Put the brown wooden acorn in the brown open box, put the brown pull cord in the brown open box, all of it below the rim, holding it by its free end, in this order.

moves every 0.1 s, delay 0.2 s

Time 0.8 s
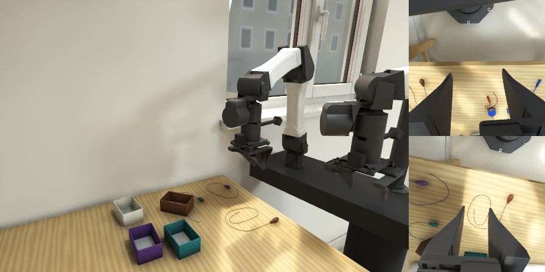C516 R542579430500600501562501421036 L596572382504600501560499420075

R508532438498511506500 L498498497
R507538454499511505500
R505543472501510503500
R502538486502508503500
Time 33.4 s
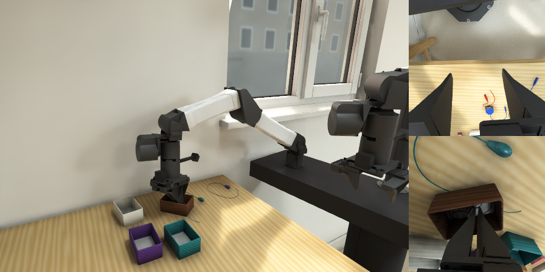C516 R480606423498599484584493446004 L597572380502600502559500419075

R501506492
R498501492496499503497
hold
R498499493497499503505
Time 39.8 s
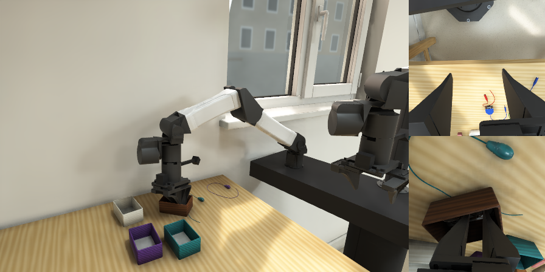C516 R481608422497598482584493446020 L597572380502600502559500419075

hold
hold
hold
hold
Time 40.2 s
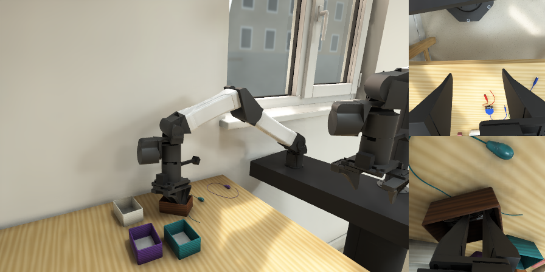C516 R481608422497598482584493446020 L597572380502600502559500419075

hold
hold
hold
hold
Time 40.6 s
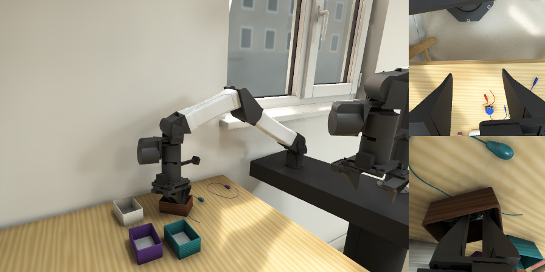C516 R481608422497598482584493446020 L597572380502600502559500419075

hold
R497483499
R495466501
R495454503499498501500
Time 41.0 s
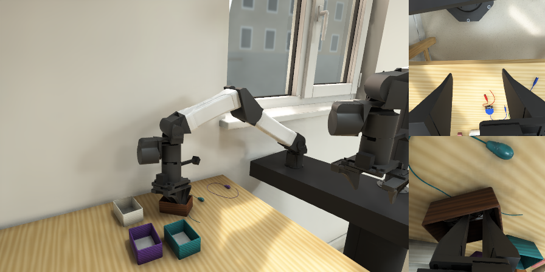C516 R481608422497598482584493446020 L597572380502600502559500419075

R495446503
R498456503
hold
hold
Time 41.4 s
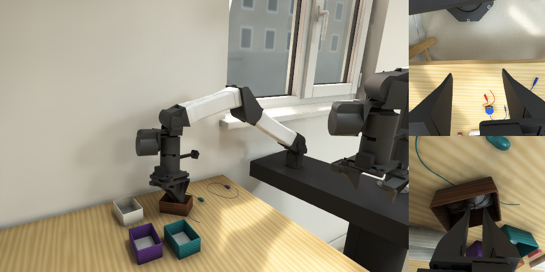C516 R478599421494598481584494447020 L597572380502600502559500419075

R508494507
hold
hold
hold
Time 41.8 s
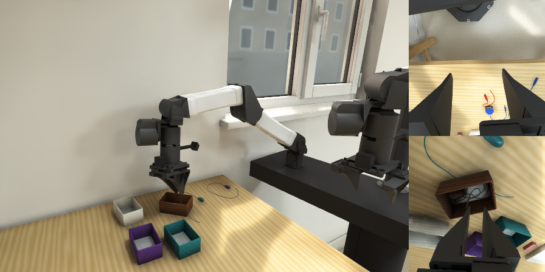C516 R479595422496598482585493447020 L597572380502600502559500419075

hold
hold
hold
hold
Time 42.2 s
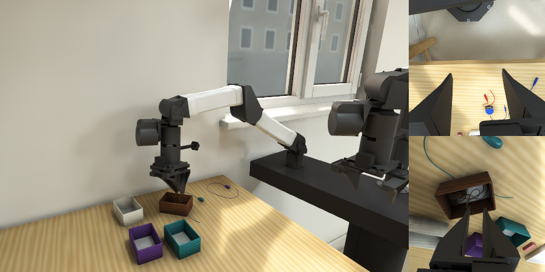C516 R479595422497598482585493447020 L597572380502600502559500419075

hold
hold
hold
hold
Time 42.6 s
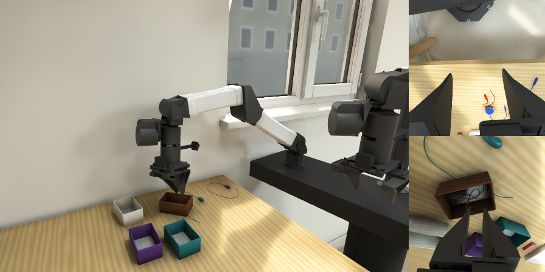C516 R479595422497598482585493447020 L597572380502600502559500419075

hold
hold
hold
hold
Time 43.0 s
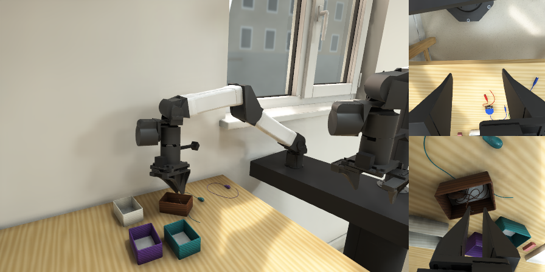C516 R479595422497598482585493447020 L597572380502600502559500419075

hold
hold
hold
hold
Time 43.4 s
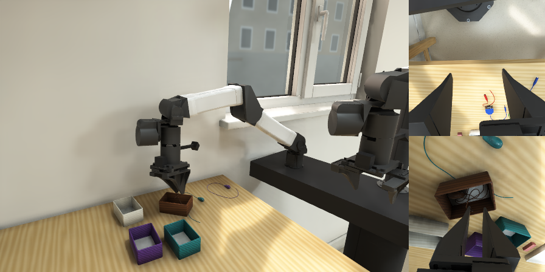C516 R479595422497598482585493447020 L597572380502600502559500419075

hold
hold
hold
hold
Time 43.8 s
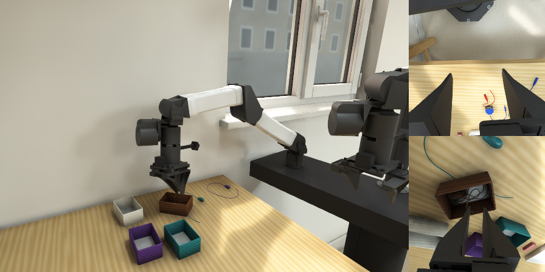C516 R479595422497598482585493447020 L597572380502600502559500419075

hold
hold
hold
hold
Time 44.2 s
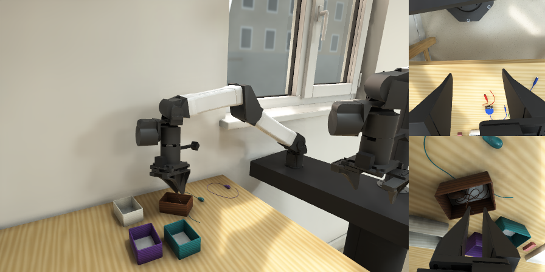C516 R479595422497598482585493447020 L597572380502600502559500419075

hold
hold
hold
hold
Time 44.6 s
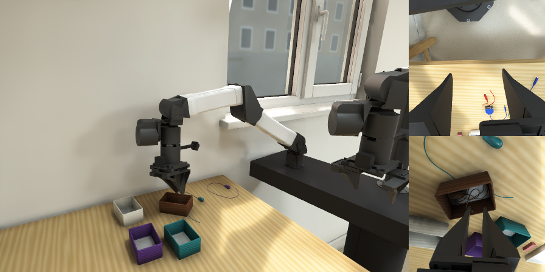C516 R479595422497598482585493447020 L597572380502600502559500419075

hold
hold
hold
hold
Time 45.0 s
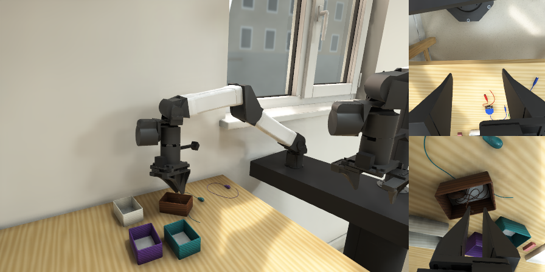C516 R479595422496598482585493447020 L597572380502600502559500419075

hold
hold
hold
hold
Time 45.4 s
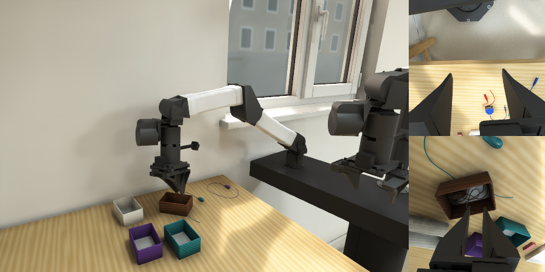C516 R479595422496598482585493447020 L597572380502600502559500419075

hold
hold
hold
hold
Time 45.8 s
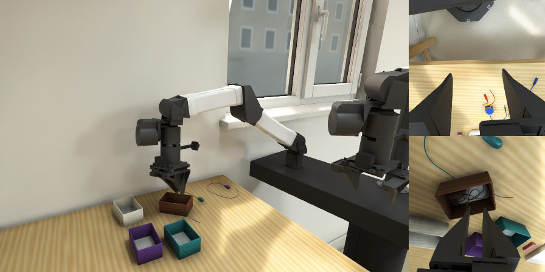C516 R479595422496598482585493447020 L597572379502600502559500419075

hold
hold
hold
hold
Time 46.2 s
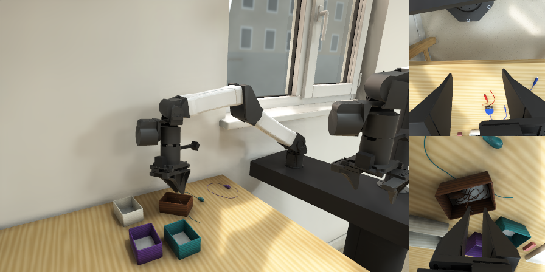C516 R479595422496598482585493447020 L597572379502600502559500419075

hold
hold
hold
hold
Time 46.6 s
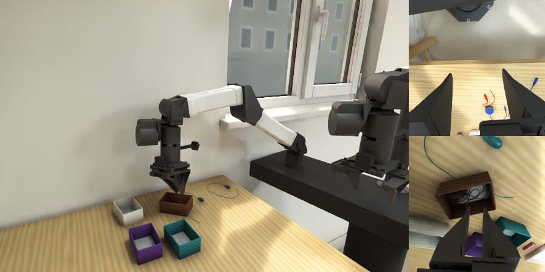C516 R479595422496598482585493447020 L597572379502600502559500419075

hold
hold
hold
hold
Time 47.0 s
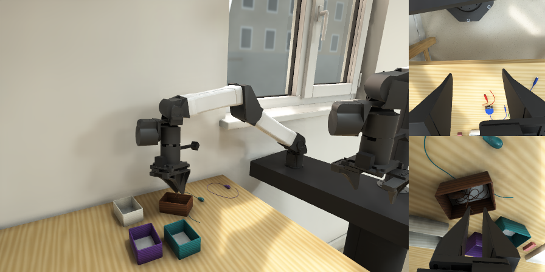C516 R479595422496598482585493447020 L597572379502600502559500419075

hold
hold
hold
hold
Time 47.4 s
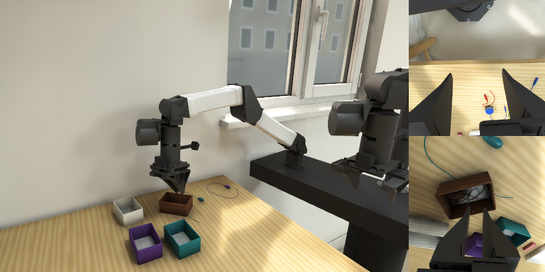C516 R479595422496598482585493447020 L597572379502600502559500419075

hold
hold
hold
hold
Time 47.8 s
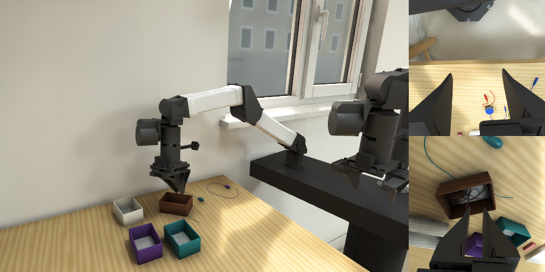C516 R479595422496598482585493447020 L597572379502600502559500419075

hold
hold
hold
hold
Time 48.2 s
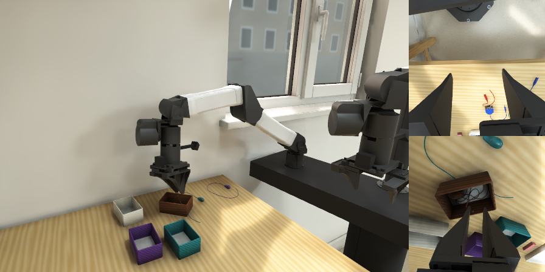C516 R479595422496598482585493447020 L597572379502600502559500419075

hold
hold
hold
hold
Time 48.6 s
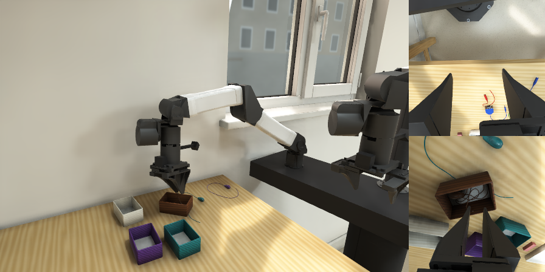C516 R479595422496598482585493447020 L597572379502600502559500419075

hold
hold
hold
hold
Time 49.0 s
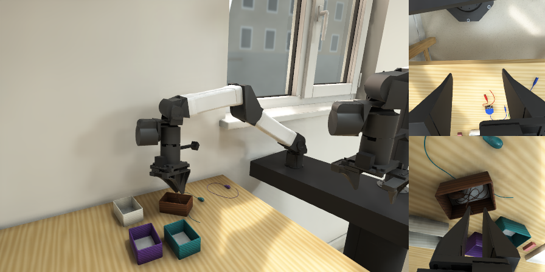C516 R479595422496598482585493447020 L597572379502600502559500419075

hold
hold
hold
hold
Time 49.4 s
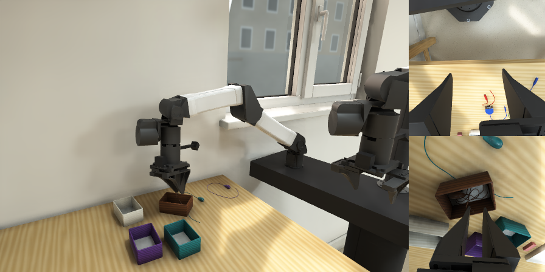C516 R479595422496598482585493447020 L597572379502600502559500419075

hold
hold
hold
hold
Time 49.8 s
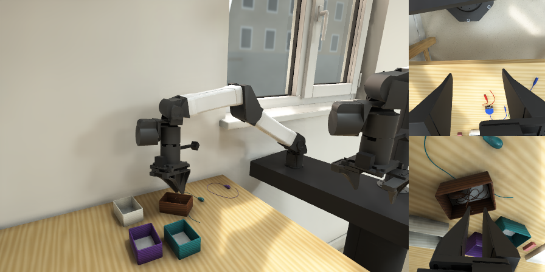C516 R479595422496598482585493447020 L597572379502600502559500419075

hold
hold
hold
hold
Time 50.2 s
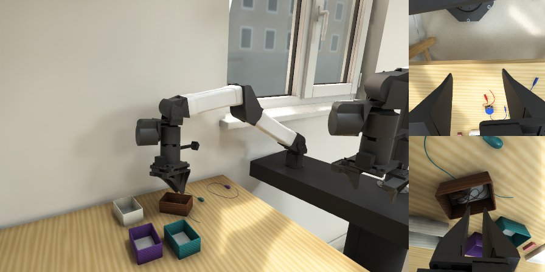C516 R479595422496598482585493447020 L597572379502600502559500419075

hold
hold
hold
hold
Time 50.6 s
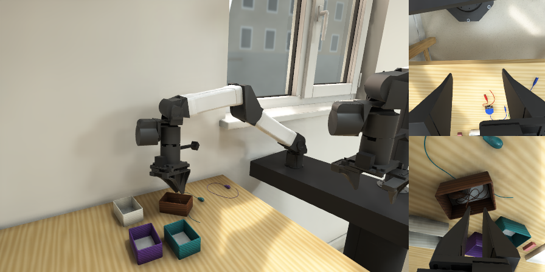C516 R479595422496598482585493447020 L597572379502600502559500419075

hold
hold
hold
hold
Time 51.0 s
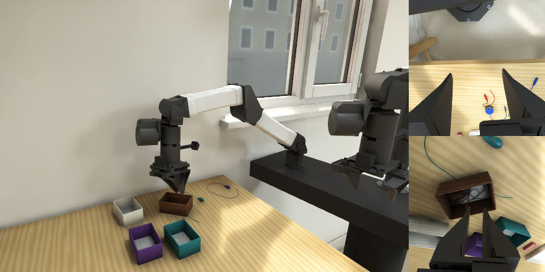C516 R479595422496598482585493447020 L597572379502600502559500419075

hold
hold
hold
hold
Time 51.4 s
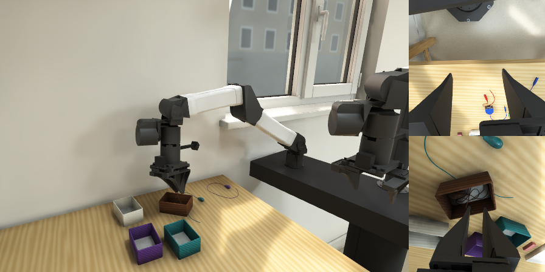C516 R479595422496598482585493447020 L597572379502600502559500419075

hold
hold
hold
hold
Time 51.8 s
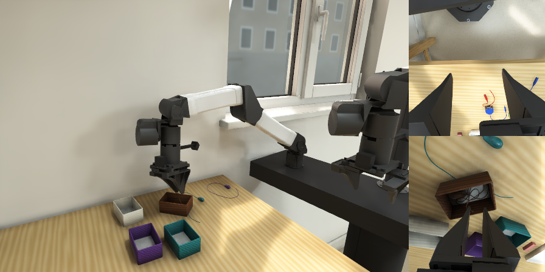C516 R479595422496598482585493447020 L597572379502600502559500419075

hold
hold
hold
hold
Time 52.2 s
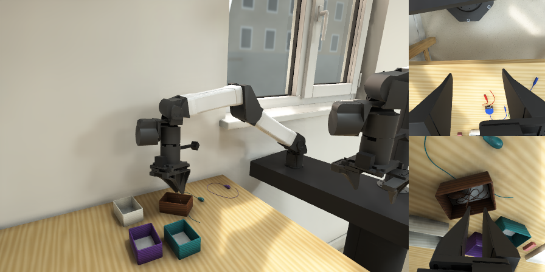C516 R479595422496598482585493447020 L597572379502600502559500419075

hold
hold
hold
hold
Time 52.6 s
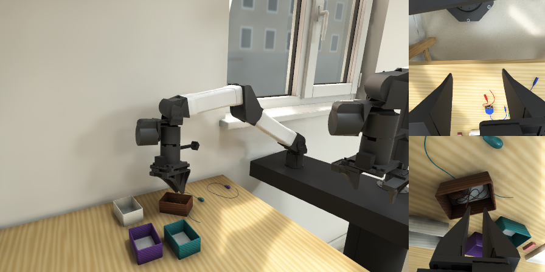C516 R479595422496598482585493447020 L597572379502600502559500419075

hold
hold
hold
hold
